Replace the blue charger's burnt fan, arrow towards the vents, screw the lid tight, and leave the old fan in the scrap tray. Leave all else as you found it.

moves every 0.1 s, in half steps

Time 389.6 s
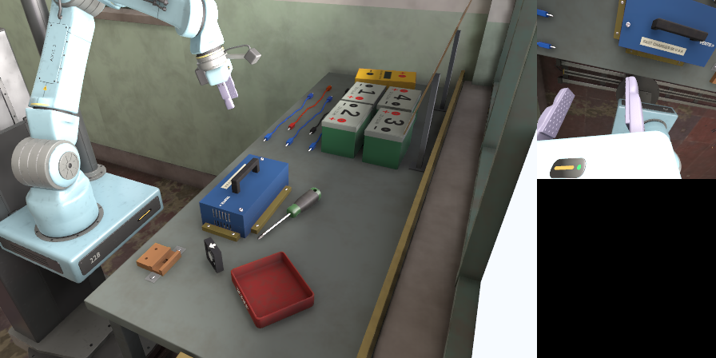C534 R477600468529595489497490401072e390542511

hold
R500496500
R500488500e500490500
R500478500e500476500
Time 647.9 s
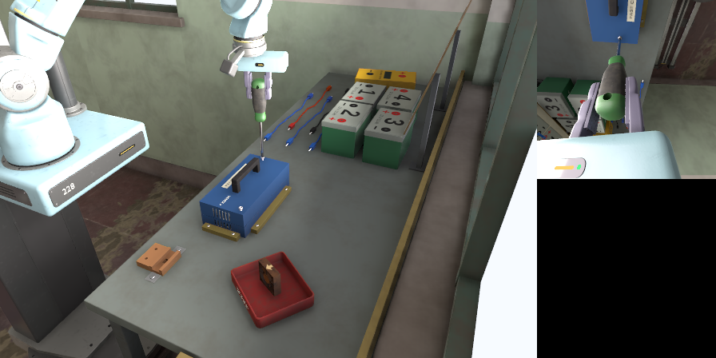C534 R490592463500600500402500520029e426500494

hold
R502512506500548500500
R507510512498594501500
R508510514498612501500
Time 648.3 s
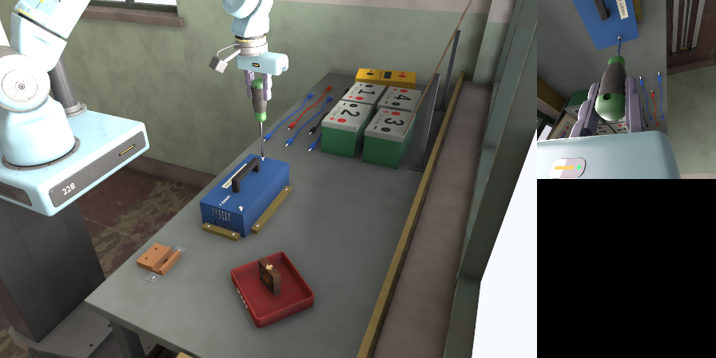C534 R491592465500600500420500560029e427503499

R511510511498614501500
R512510509500614500500
R516510505500612503500
R518510501500614503500
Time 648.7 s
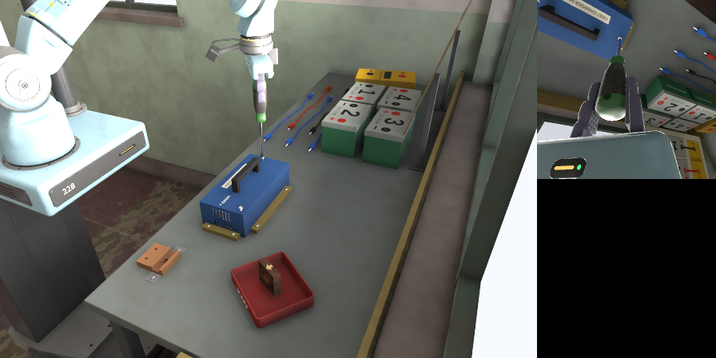C534 R494592466499600500492500600029e430514510

R514508499500614500500
R512508496499612498500
R515510493498612501500
R515510491500612503500
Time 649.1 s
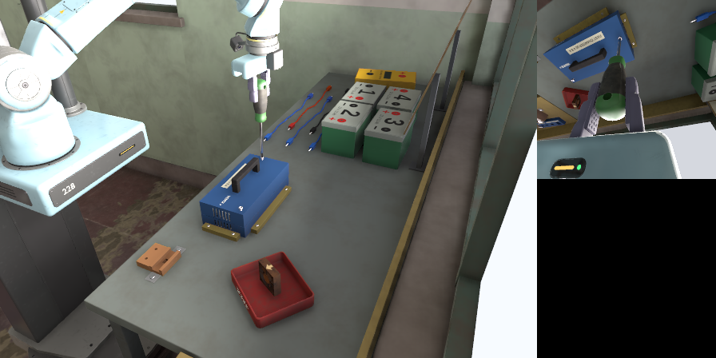C534 R497592465499600501569501572029e435527517

R510510487500614500500
R505508486499614498500
R502510486499612498500
R499510486499612498500
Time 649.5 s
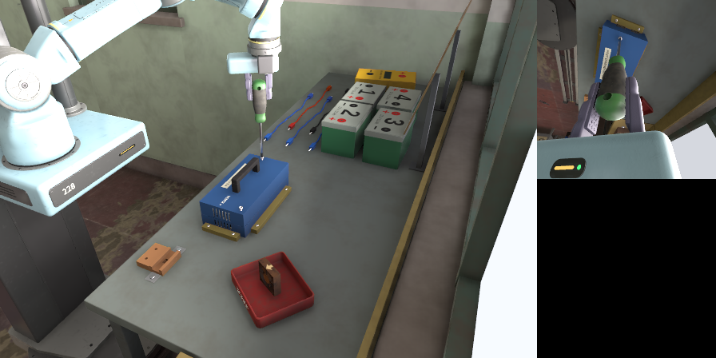C534 R497592462500600501600501495029e440540520

R496510485499614498500e522574508
R495510491497612500500e519576508
R494510492497612500500e518572504
R490510490499608498500e514570505
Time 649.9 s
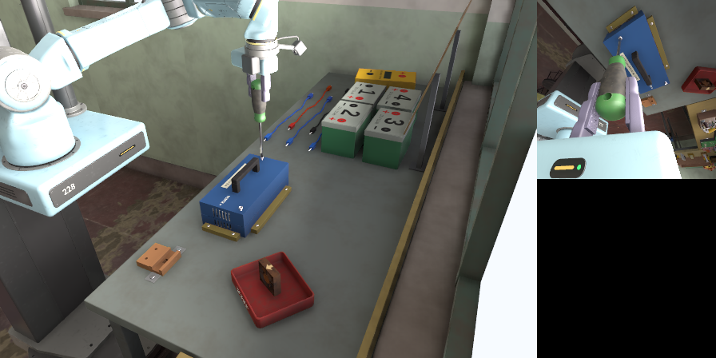C534 R496592460499600500563501422029e443554521

R488510491500606497500e510554503
R489510496499604498500e501532507
R490510500497602500500e498516507
R488510501499602498500e495512509
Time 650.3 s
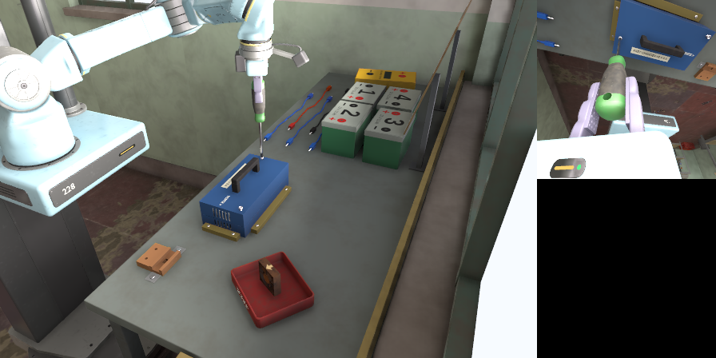C534 R493592459500600500500500400029e444559522

R490510503499600498500e493512511
R491510505499598498500e491508512
R491510507499598498500e493510511
R492510509499598498500e493512511
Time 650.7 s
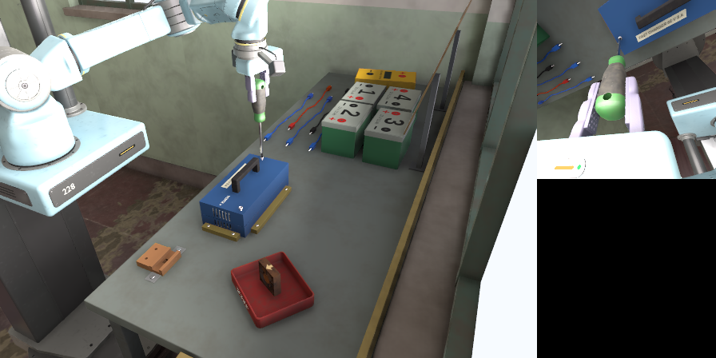C534 R491592460500600500426500433029e442559524

R497510510498596501500e491510512
R500510510498596501500e493510511
R498510507499570498500e495512509
R500510503499532498500e495514509
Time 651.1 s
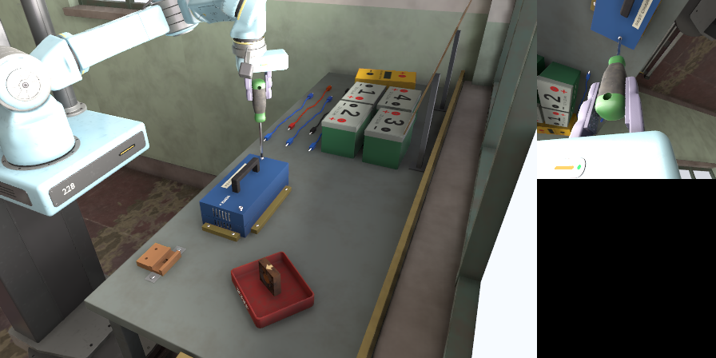C534 R490592462500600500401500484029e441559525

hold
hold
R502508499
R502498499
R500488497499492498500
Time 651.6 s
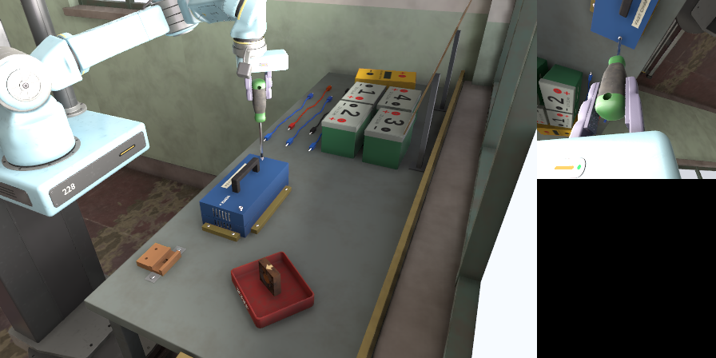C534 R490592462500600500401500485029e441559525

R501486494499450498500
R504492489500406500500
R507498487500386500500
R510500487500382500500
